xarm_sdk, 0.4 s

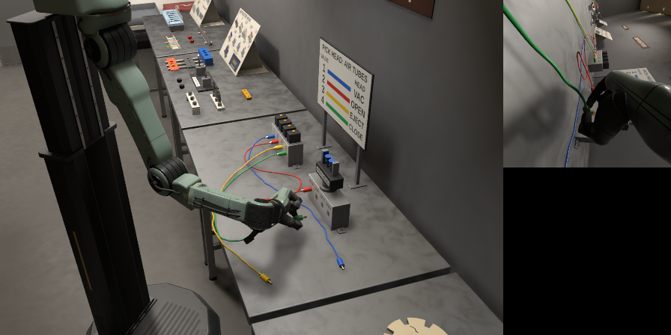R 609 80 935, 53 48 -70, -53 83 17, 3, tips 22 40 129, 25 69 131, 8 54 76, -14 51 67. Base. Camera 956 -1050 1862, -34 77 -53, 92 38 -4
arm.set_servo_cartesian([609.1, 80.1, 935.0, 166.1, 44.1, -157.5])
arm.set_gripper_position(21)
arm.move_thumb(22.2, 39.9, 128.6)
arm.move_index(24.7, 69.5, 130.8)
arm.move_middle(8.3, 54.3, 75.9)
arm.move_ring(-13.6, 51.4, 67.3)
base.move(0.0, 0.0, 0.0)

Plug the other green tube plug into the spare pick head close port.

arm.set_servo_cartesian([584.5, 166.0, 935.8, 160.4, 43.0, -155.4])
arm.set_gripper_position(0)
arm.move_thumb(23.2, 47.2, 125.8)
arm.move_index(26.0, 61.1, 126.2)
arm.move_middle(8.4, 54.3, 75.8)
arm.move_ring(-13.7, 51.4, 67.2)
base.move(0.2, 0.0, 0.0)
